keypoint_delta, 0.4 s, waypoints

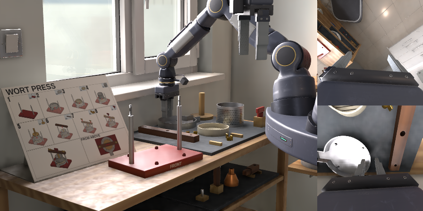R 32 415 2011, 0 100 0, -56 0 -83, 28. L 191 83 1038, 0 100 0, 12 0 -99, 110. Base. Camera 490, 0 18 98, 100 1 0

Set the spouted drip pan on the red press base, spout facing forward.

R497545501500500500501500500 L500500500500500500500500500 B500500500
